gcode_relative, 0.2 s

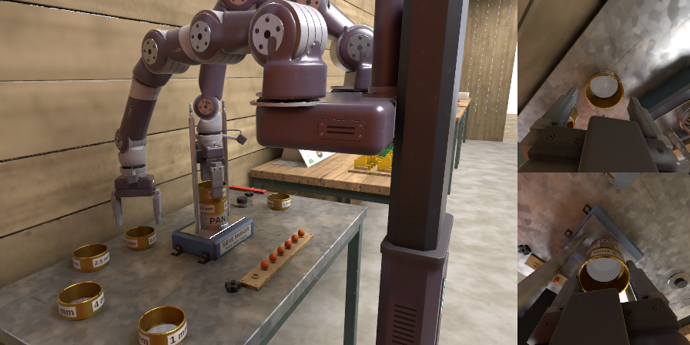R 379 1 918, -1 0 -100, 82 -58 0, 80. L 551 111 835, 0 0 -100, -82 -57 0, 94. Base. Camera -226 785 1210, 49 -84 -24, -87 -50 -2

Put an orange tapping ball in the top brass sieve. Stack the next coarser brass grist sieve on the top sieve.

T1 G91 G1 X-0.6 Y0.4 Z-2.8 A0.0 B0.0 C0.0 S69.6
